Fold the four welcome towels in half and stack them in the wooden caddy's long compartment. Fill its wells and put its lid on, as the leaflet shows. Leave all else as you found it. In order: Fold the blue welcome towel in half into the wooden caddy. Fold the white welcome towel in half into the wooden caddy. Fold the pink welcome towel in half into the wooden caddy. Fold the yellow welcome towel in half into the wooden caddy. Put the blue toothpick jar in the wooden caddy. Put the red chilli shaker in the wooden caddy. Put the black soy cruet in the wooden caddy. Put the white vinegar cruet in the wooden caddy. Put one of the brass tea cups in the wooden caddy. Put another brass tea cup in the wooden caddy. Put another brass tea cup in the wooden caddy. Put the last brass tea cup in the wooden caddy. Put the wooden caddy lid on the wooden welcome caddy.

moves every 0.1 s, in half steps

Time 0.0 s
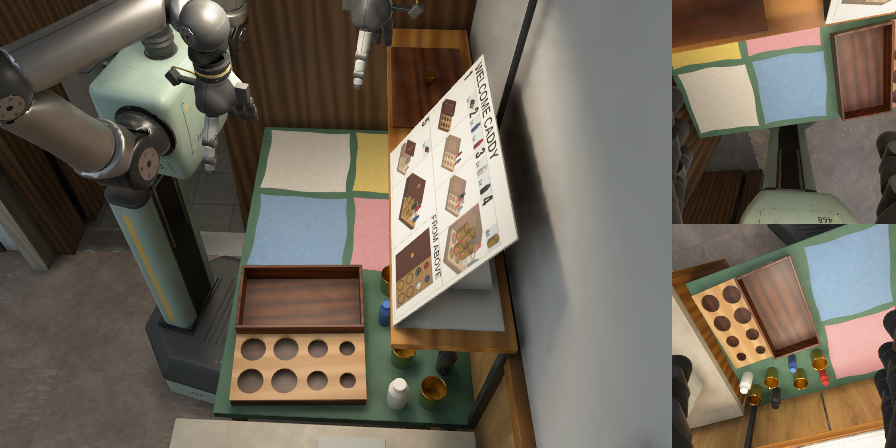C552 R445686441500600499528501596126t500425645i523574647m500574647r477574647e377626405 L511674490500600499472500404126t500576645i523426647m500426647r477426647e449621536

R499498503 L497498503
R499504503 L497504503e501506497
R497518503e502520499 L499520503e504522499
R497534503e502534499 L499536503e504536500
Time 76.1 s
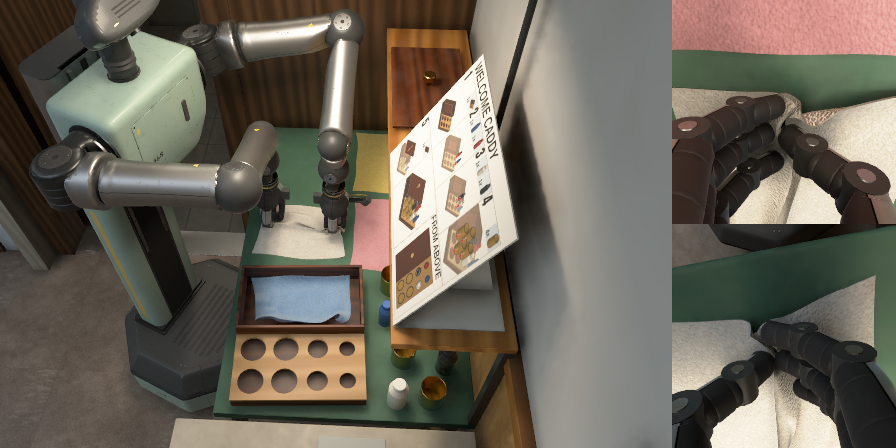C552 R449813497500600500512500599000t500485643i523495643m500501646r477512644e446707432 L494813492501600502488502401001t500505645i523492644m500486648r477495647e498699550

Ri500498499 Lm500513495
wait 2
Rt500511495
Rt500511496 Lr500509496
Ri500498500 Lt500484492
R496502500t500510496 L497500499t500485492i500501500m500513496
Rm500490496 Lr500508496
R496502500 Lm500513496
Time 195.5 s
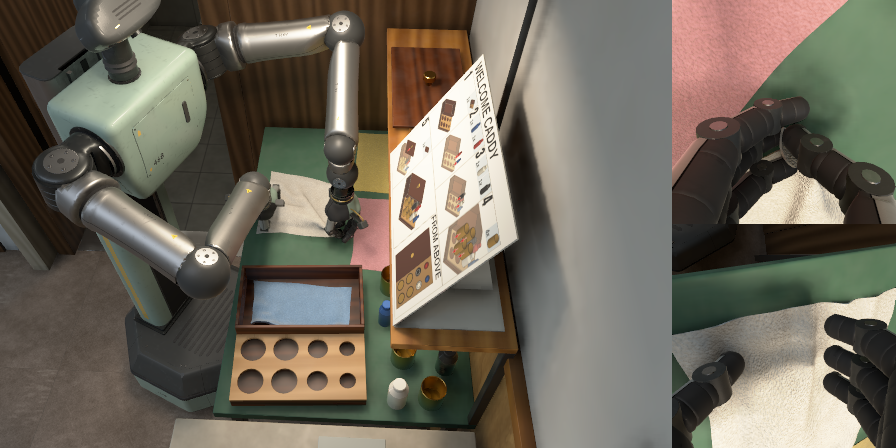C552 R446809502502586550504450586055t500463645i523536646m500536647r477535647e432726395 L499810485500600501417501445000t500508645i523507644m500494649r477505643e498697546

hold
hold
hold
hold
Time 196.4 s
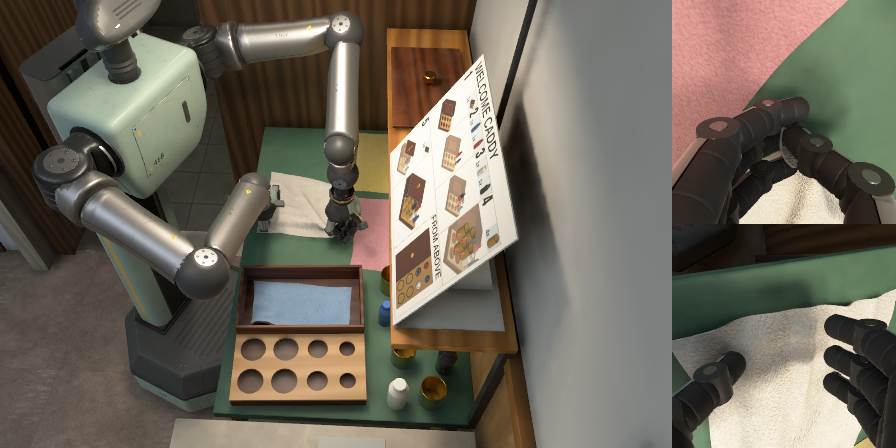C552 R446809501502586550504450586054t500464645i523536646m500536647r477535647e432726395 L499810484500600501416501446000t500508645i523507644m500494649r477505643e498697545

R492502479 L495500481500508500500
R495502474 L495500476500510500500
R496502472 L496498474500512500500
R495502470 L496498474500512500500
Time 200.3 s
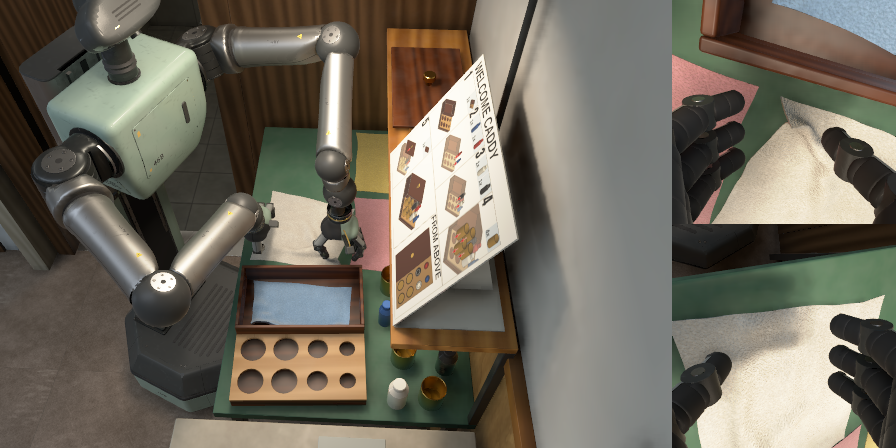C552 R445803480502587549505451587067t500455645i523539646m500539647r477539647e418719378 L498801463500600500403500477056t500537645i523464647m500463647r477463647e494692527

R503490514488506502500 L497488514500478500500
R504494516486506503500 L496492518502472499500
R504494518484506504500 L494492519502472499500
R505494519484508504500 L493494520500472500500
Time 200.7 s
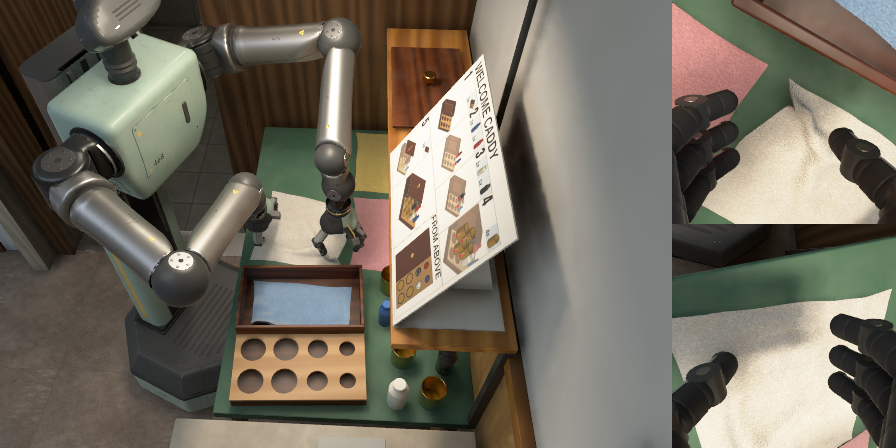C552 R446801484502592539510461591063t500458645i523539646m500539647r477539647e426715385 L497800467500600501409501458063t500541645i523461647m500461647r477461647e495692531

R505496519485508501500 L493494522500472500500
R505498519485506501500 L494496524500474500500e502496516
R507496519485506501500 L493496522500474500500e502496516
R507496519485508501500 L493496522502472499500e504504516
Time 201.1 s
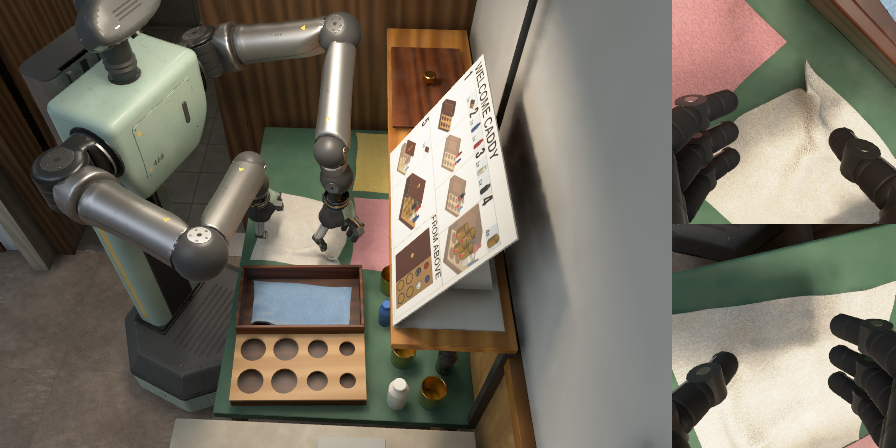C552 R448801487503596529515471594063t500458645i523539646m500539647r477539647e433711396 L496799472500600501420501440063t500541645i523461647m500461647r477461647e496691535

R507498519484508502500 L493496522502472499500e504506518
R506498515486506503500 L494498519500472500500
R504500516488506502500 L496500517500472500500
R505502513488506502500 L494502517502474499500
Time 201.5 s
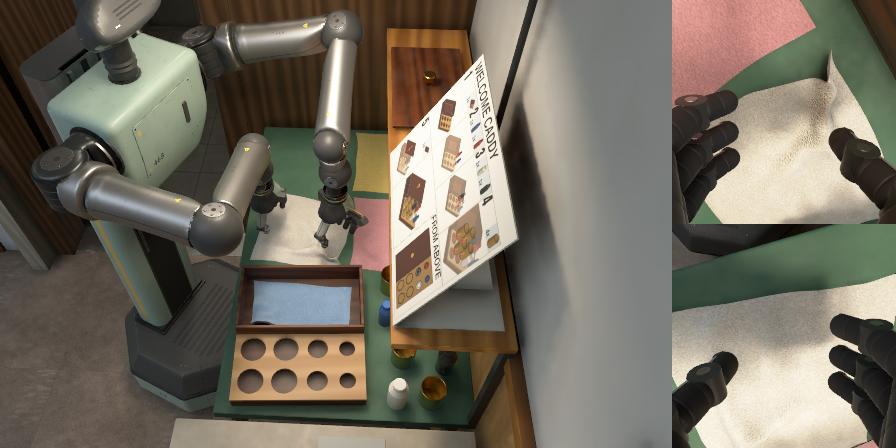C552 R450801491503598519521481596063t500458645i523539646m500539647r477539647e439708407 L495799476500600501434501425063t500541645i523461647m500461647r477461647e497693539

R507502512488506502500 L494502519502474499500
R507502512488506502500 L494504519500472500500
R507504512488506502500 L494506519500472500500
R507506512488506502500 L494506519502472499500
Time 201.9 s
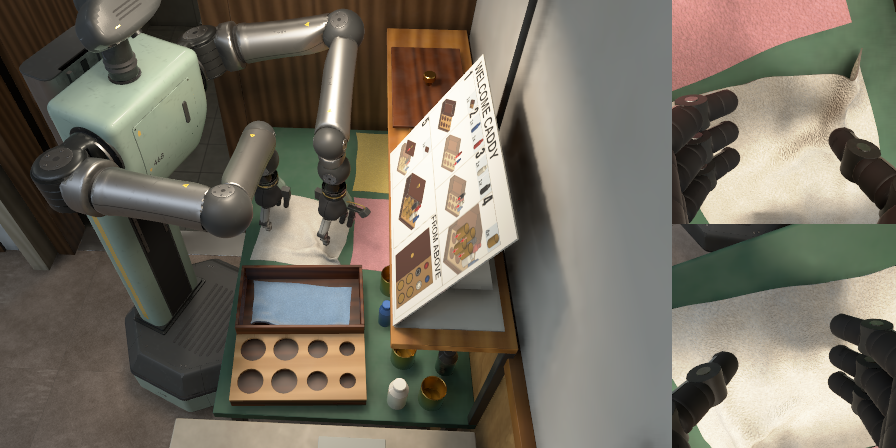C552 R452802493501600510525490596063t500458645i523539646m500539647r477539647e443706416 L494801480500600502451502413063t500541645i523461647m500461647r477461647e497695543

R507506512488504502500e512486544 L496506517502474499500
R505506509490504502500e509482541 L495506515500476500500
R507504508491504499500e507482540 L494506513500478500500
R504502505492504501500e505486530 L495506510500484500500
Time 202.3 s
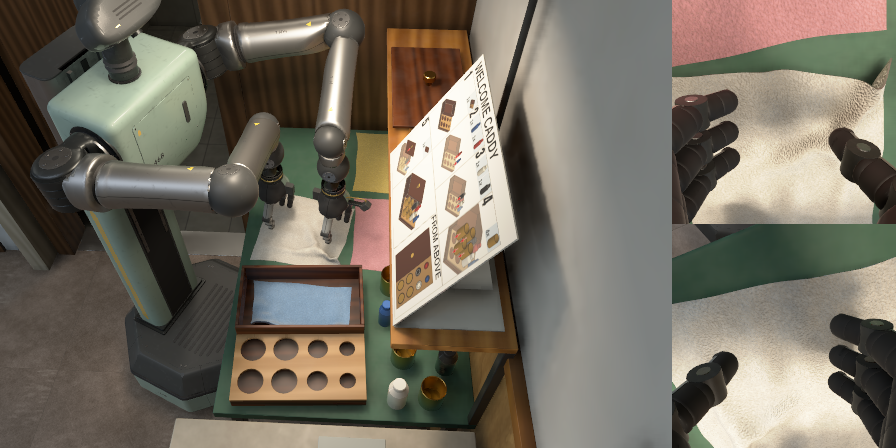C552 R454804495501600502528498596063t500458645i523539646m500539647r477539647e445703426 L493802484500600502467502406063t500541645i523461647m500461647r477461647e498696546

R501502504e502486523 L498504505501490497500
L499500503501494497500
L497498499500498500500
R497498499499500498500 L497498499
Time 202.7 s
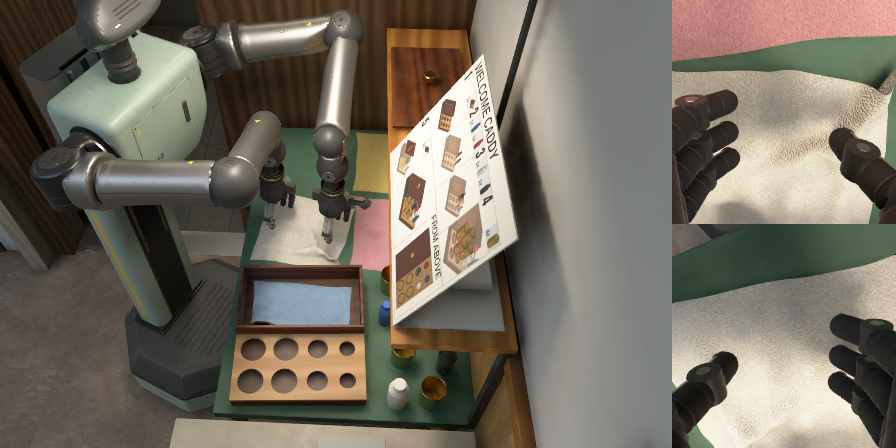C552 R454804495500600501529499596063t500458645i523539646m500539647r477539647e445701429 L494803484500600502471502404063t500541645i523461647m500461647r477461647e498697547

hold
R498498501500500500500
R497498499
R497500499
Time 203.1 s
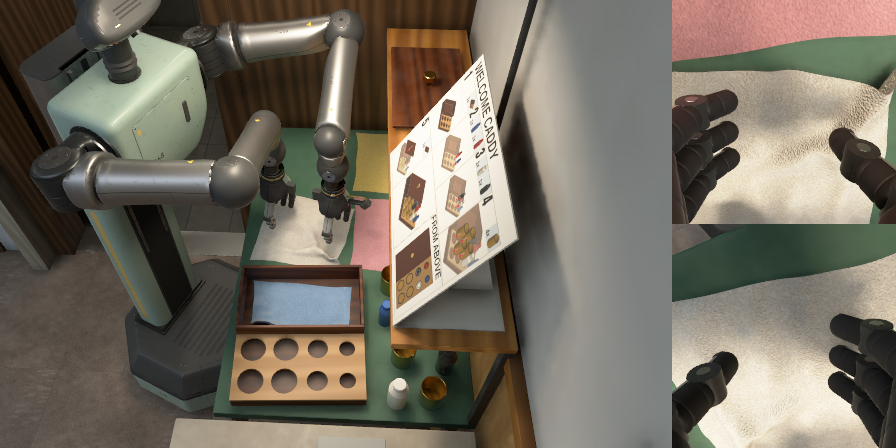C552 R454804496500600501529499596063t500458645i523539646m500539647r477539647e445701429 L494803484500600502471502404063t500541645i523461647m500461647r477461647e498697547

R496508500 L497506497
R496516500 L497516497
R497518499 L497520497
R497518499 L495520498
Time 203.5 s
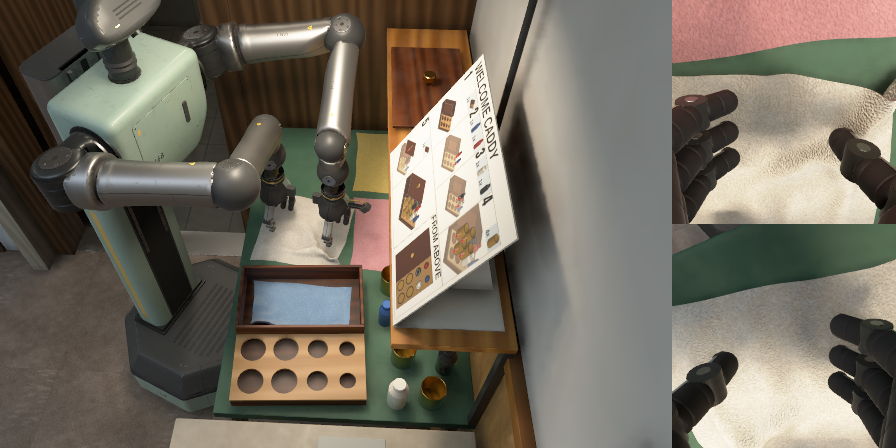C552 R454807496500600501529499596063t500458645i523539646m500539647r477539647e446703430 L493807484500600502471502404063t500541645i523461647m500461647r477461647e498699546

R497518499 L494520496
R497520499500500500500 L496520495
R497518499 L497518497
R497516499 L497518497
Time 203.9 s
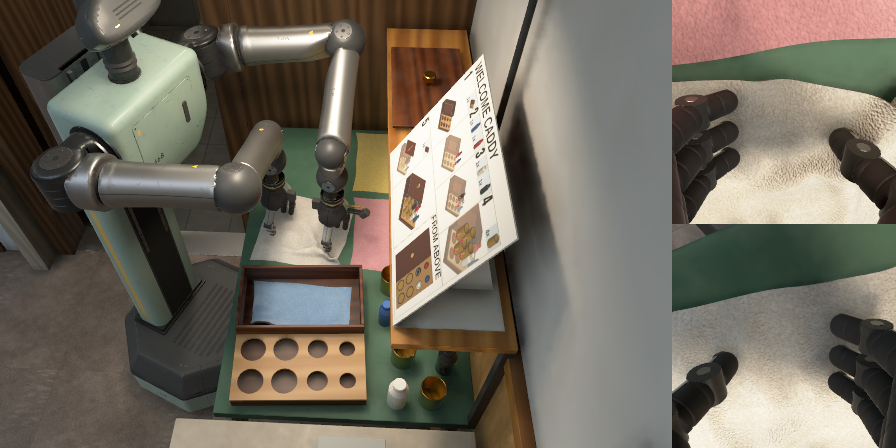C552 R454812496500600501529499596063t500458645i523539646m500539647r477539647e446706430 L493811483500600502471502404063t500541645i523461647m500461647r477461647e499702544

R497510499
L497502499
hold
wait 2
R497500499
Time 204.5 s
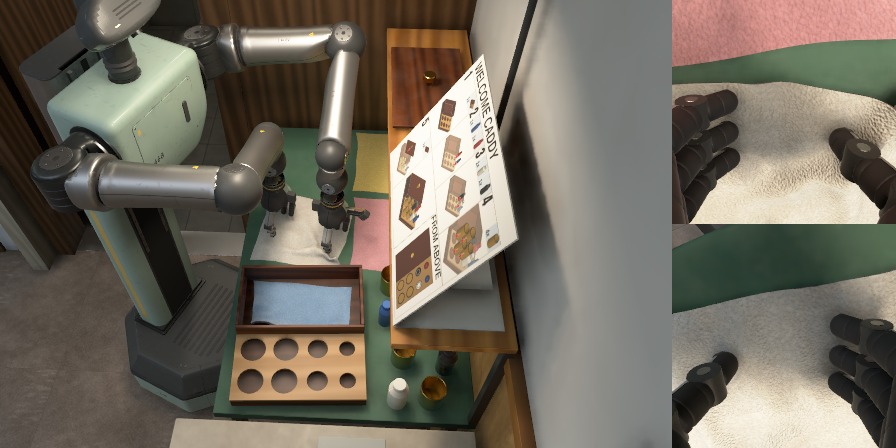C552 R454813496500600501529499596063t500458645i523539646m500539647r477539647e446707430 L493812483500600502471502404063t500541645i523461647m500461647r477461647e499703544

R497502499 L497500499
R497504499 L497502499
R497504499 L497504499
R498504501 L498504501
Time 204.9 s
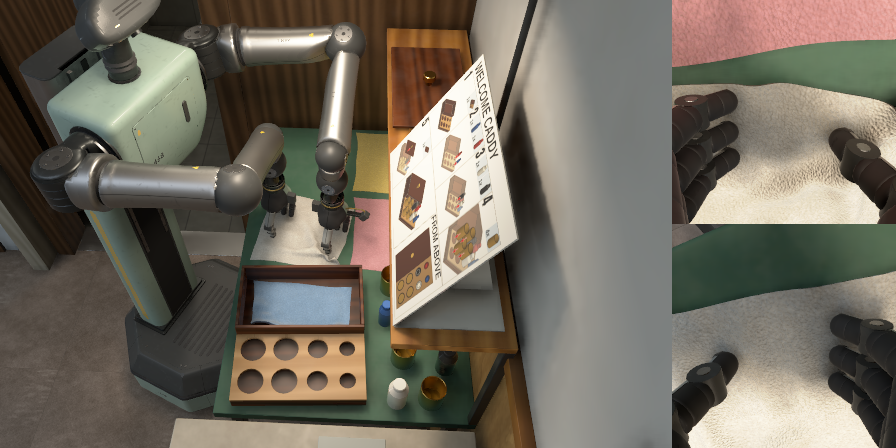C552 R454813495500600501529499596063t500458645i523539646m500539647r477539647e446707430 L493813483500600502471502404063t500541645i523460647m500461647r477461647e499703544

L498504501
Rr500501500
Rm500501500
hold
Lr500499500
Rt500501500r500502500 Lt500501500
hold
Rm500502500
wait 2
Rt500504500i500497500m500497500r500497500 Lt500497500i500503500m500503500r500503500
Rt500507500i500493500m500493500r500493500 Lt500493500i500507500m500507500r500507500
R497502499t500510500i500490500m500489500r500490500 Lt500490500i500510500m500510500r500510500
